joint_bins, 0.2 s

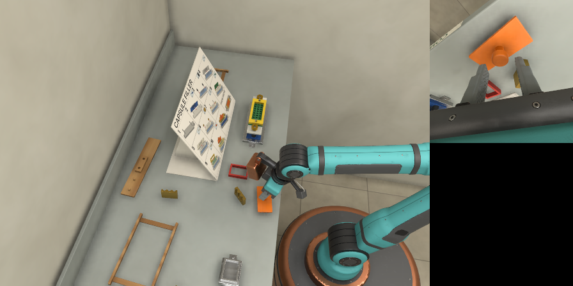R joints 9 -31 130 -8 66 27, 394 -79 69, 24 -16 -96, 55 84 0, 41. Base. Camera 614 620 1185, -4 -64 -77, -100 6 1

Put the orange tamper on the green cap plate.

128 129 133 128 123 129 95 128 128 128
